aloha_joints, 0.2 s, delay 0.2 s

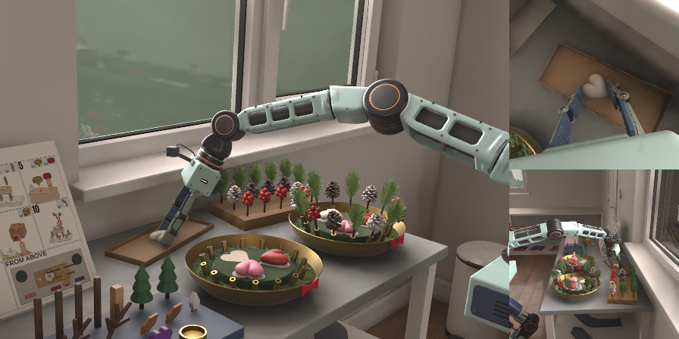R joints 0 71 40 46 -23 48 -35, 765 277 30, 27 39 -88, 82 -57 0, 52. Torso joints 232. Base. Camera -306 1209 596, 63 -72 -28, -74 -67 6
[0.001, 1.247, 0.700, 0.801, -0.409, 0.837, -0.608, 0.38, 0.232, 0.000, 0.000, 0.000]

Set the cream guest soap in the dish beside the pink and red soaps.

[0.016, 1.125, 0.679, 0.960, -0.449, 0.769, -0.402, 0.36, 0.231, 0.000, 0.000, 0.000]
